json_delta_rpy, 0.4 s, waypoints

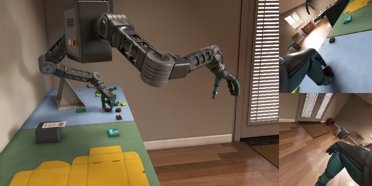R 506 -407 1020, 0 0 -100, 100 0 0, 96, tips 15 -12 123, 21 106 124, 4 106 125, -13 107 122. L 202 367 806, 1 -1 -100, -52 86 -1, 24, tips 15 -19 124, 15 -74 126, 7 -43 74, -10 -40 66. Base. Camera -384 -1328 1334, 43 87 -23, 89 -45 -3

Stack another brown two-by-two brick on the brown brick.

{"left": {"position": {"x": 0.0, "y": 0.0, "z": -5.0}, "rotation": {"roll": 0.1, "pitch": 0.0, "yaw": 0.0}, "grip": 0.14, "thumb": {"thumb_x": 0.1, "thumb_y": -6.3, "thumb_z": 0.0}, "index": {"index_x": 0.1, "index_y": 11.4, "index_z": 0.1}, "middle": {"middle_x": -0.4, "middle_y": -0.1, "middle_z": -0.5}, "ring": {"ring_x": 0.0, "ring_y": 0.0, "ring_z": -0.3}}, "base": {"forward": 0.0, "left": 0.2, "turn_left": 0.0}}
